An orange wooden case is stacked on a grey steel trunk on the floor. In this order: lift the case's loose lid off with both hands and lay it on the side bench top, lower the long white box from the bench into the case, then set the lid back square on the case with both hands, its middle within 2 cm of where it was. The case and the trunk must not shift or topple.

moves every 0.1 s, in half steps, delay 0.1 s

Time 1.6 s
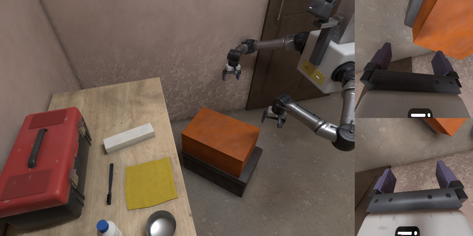C545 R579738581493599490402492481094e623714654 L625747479495599511405491531094e680705412

hold
B502500504
B509500514
B518500527
B526499539
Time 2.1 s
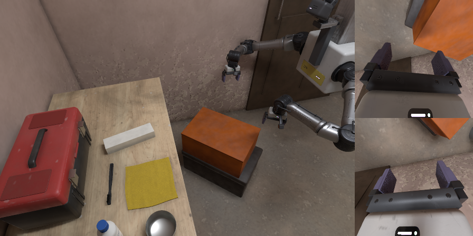C545 R577738578494599490403492479094e619714652 L626748477495599511404492528094e681705411

B534498551
B541497560
B545494567
B548492572
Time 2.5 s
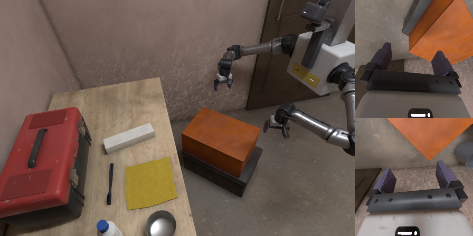C545 R559738550496599489407492463094e592714633 L623748459493599510401491512094e689705404

B549489574
B547486573
B544485570
B539484563
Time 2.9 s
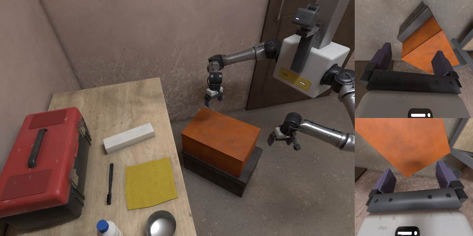C545 R540738513498599488418492443094e555714601 L623747438490599508401491490094e700705400

B533484556
B526485546
B519488535
B512493522
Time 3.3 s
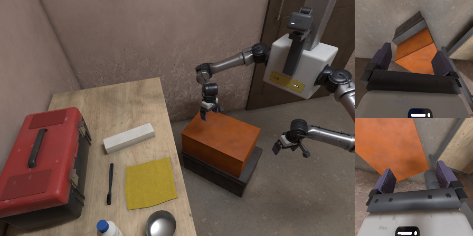C545 R532738488500599488428492431094e531714575 L626747427489599506404491474094e709705401

hold
hold
hold
hold
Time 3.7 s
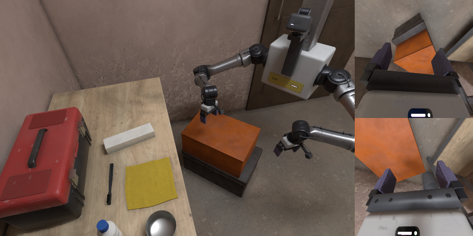C545 R532738484500599488430492429094e526714568 L627747426489599506405491472094e711705402

hold
hold
hold
hold
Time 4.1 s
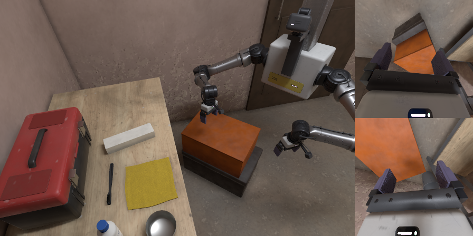C545 R531738484500599488430492429094e526714569 L627747426489599506405491472094e711705402

hold
hold
hold
R499494498 L499494498
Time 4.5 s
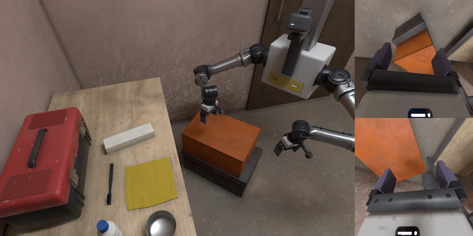C545 R532738485500599488430492429094e526714569 L627748426489599506405491472094e711705402

R500484500e500484500 L500484500e500484500
R500474500e501472502 L500474500e500472500
R500466500e501464502 L500466500e500464500
R500458500e500460500 L500458500e500460500
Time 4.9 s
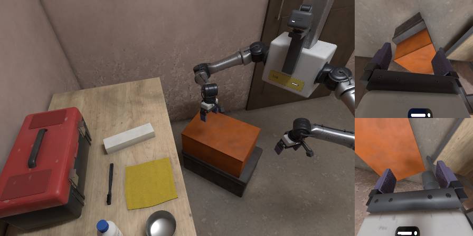C545 R532733485500599488430492429094e526711568 L627743426489599506405491472094e711701402

R500448500e499454498 L500448500e499454498
R500450500e499456498 L500450500e499456498
R500458500e499460498 L500458500e500460500
R500464500e500462500 L500464500e500462500
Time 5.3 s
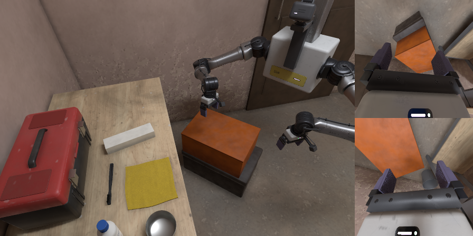C545 R532723485500599488430492429094e526701568 L627732426489599506405491472094e711692402

R500462500e500462500 L500462500e500462500
R500462500e500462500 L500462500e500462500
R500462500e500462500 L500464500e500462500
R500464500e500462500 L500464500e500464500
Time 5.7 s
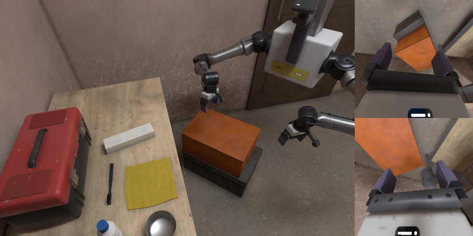C545 R532714485500599488430492429094e526693568 L627724426489599506405491472094e711683402

R500464500e500464500 L500464500e500464500
R500464500e500464500 L500464500e500464500
R500464500e500464500 L500464500e500464500
R500466500e500464500 L500466500e500464500
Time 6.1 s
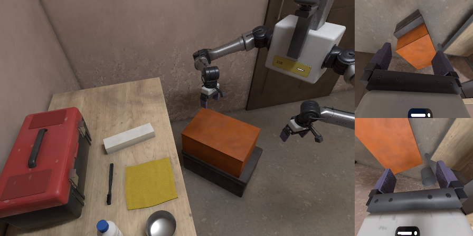C545 R532706485500599488430492429094e526685568 L627716426489599506405491472094e711675402

R500464500e500464500 L500464500e500464500
R500464500e500464500 L500464500e500464500
R500462500e500464500 L500464500e500464500
R500464500e500464500 L500464500e500464500
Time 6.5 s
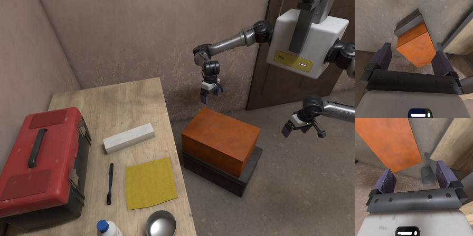C545 R532698485500599488430492429094e526677568 L627708426489599506405491472094e711667402

R500466500e500464500 L500464500e500464500
R500466500e500464500 L500466500e500464500
R500464500e500464500 L500464500e500464500
R500462500e500464500 L500462500e500464500
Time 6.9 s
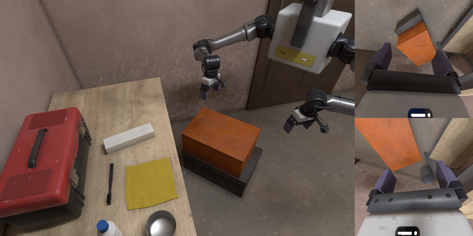C545 R532691485500599488430492429094e526669568 L627700426489599506405491472094e711659402

R500468500e501466502 L500468500e501466502
R500480500e502470504 L500480500e501470502
R500492500 L500492500
hold
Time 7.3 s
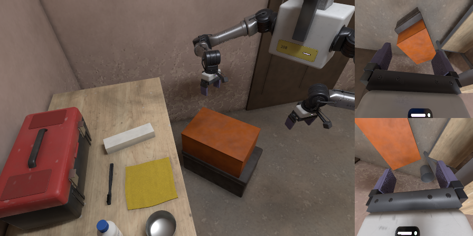C545 R532685484500599488430492429094e526661569 L627695426489599506405491472094e711652402

hold
L500496500
hold
hold
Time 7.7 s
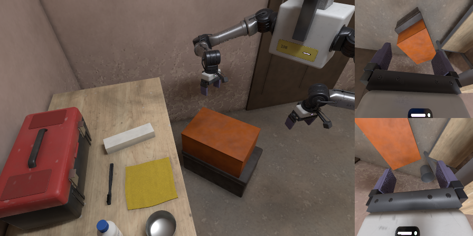C545 R532685485500599488430492429094e526661569 L627694426489599506405491472094e711651402

hold
R500500500500498500500
R499500498498494501500
R500502496497492499500
R500504496497488499500e504512500
